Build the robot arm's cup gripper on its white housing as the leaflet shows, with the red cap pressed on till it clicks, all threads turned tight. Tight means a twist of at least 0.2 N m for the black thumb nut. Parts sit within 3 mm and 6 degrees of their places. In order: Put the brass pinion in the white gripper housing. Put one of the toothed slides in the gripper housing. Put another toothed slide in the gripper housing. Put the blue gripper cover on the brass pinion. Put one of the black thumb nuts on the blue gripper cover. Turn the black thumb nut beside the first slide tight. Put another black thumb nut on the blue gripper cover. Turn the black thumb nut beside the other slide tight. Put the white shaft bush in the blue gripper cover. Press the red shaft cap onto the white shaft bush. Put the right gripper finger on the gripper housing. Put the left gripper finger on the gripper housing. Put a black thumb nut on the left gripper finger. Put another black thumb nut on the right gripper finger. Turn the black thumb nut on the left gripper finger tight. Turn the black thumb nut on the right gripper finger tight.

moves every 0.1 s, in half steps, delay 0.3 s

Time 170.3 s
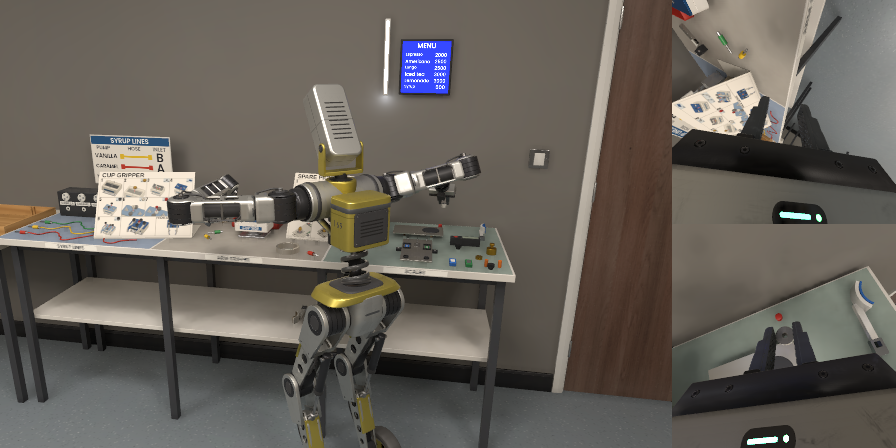C517 R621651825524572565594500466023e620592720 L381648730456575550474543413039e385611634

R411440497500488500500
R409442497500488500500
R409442497500488500500
R411440496500488500500
R409440497501488502500
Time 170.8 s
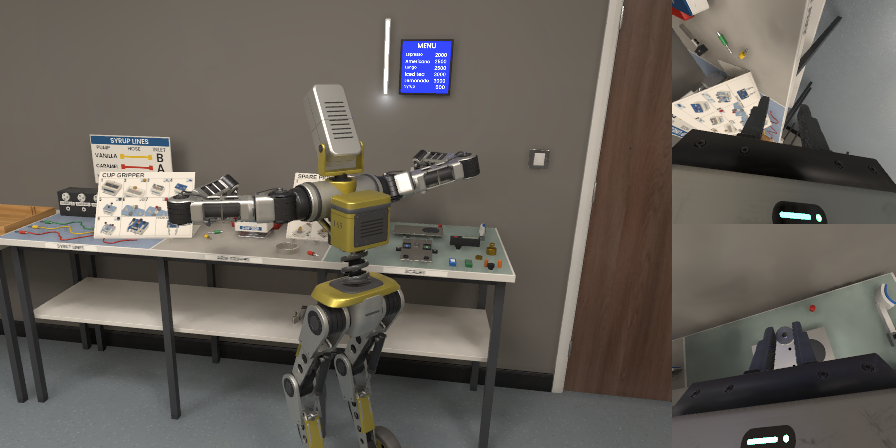C517 R597634823518572567597499476023e619591722 L381648730456575550474543413039e385611634

R409440497501488502500
R410440498500488500500
R411442497500486500500
R416446497500486500500
R418454497500488500500e421594629
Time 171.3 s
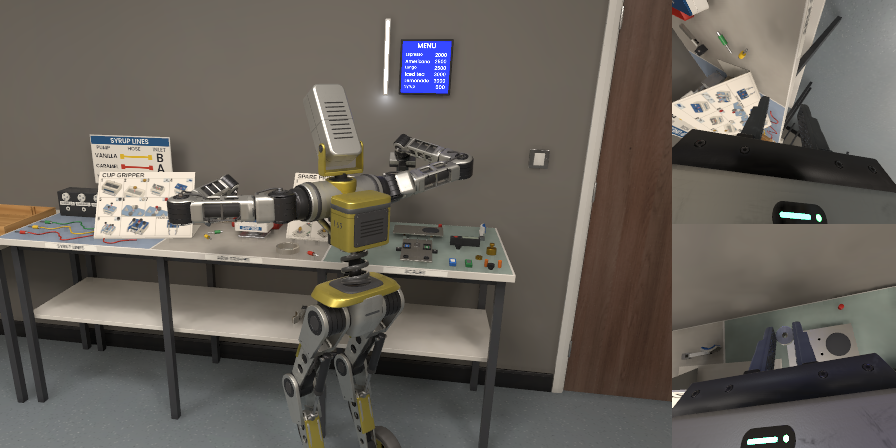C517 R572618821510572569599499487023e617594734 L381648730456575550474543413039e385611634

R418462497498490501500e400578622
R410464498500490500500e401534597
R399466495502488499500e414492570
R394474493502486499500e426474553
R392486494502486499500e433472540 Le498494501
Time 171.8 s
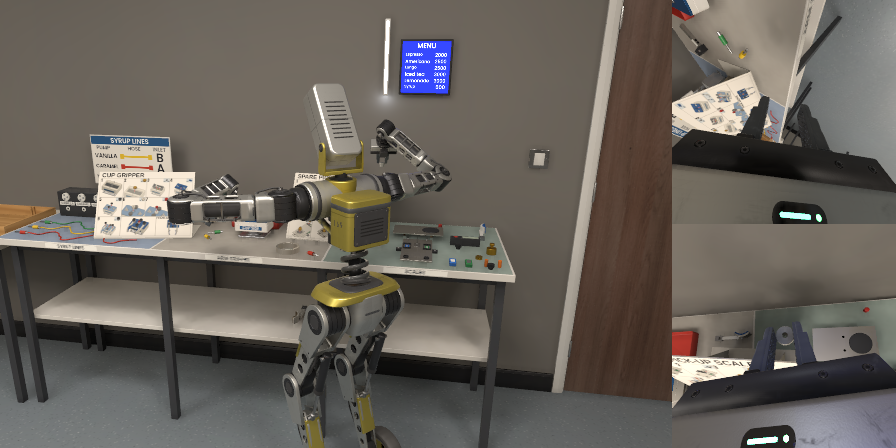C517 R549604820501573569600500499023e599612762 L381648730456575550474542413039e385610634

R393500496500486500500e437474531 Le498500501
R390510495500486500500e443472524
R392520494501486502500e454468516
R396530494501486502500e457472513
R399538495501486502500e453482513
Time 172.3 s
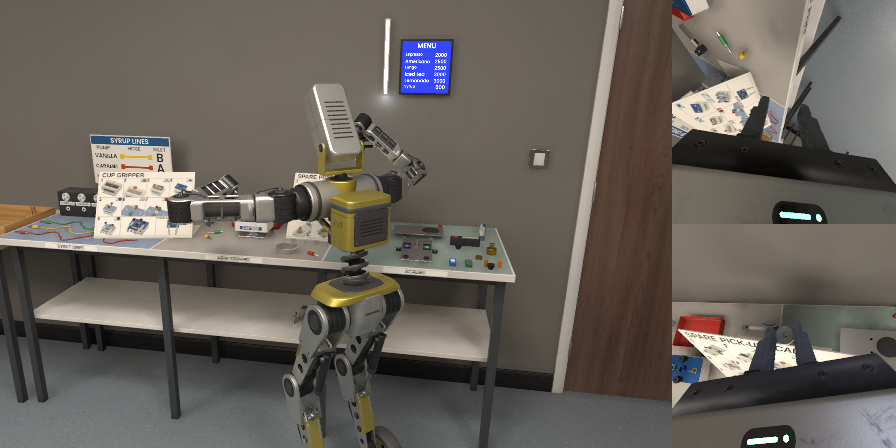C517 R520599818494572569599499511023e578607776 L381648730456575550474542413039e385610634

R401546494500486500500e445496514
R401548494500486500500
R403550495501488502500
R403548495501488502500
R402548493500488500500
